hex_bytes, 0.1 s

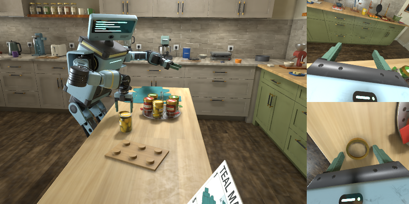R -188 519 1350, 0 100 1, 99 0 -14, 87. L 211 303 1770, 91 27 -31, -33 1 -95, 94. Base. Camera 553, 0 32 95, 100 -1 0

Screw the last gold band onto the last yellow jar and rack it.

7FF7FF83D80080080035B80080080080080080025D800800800
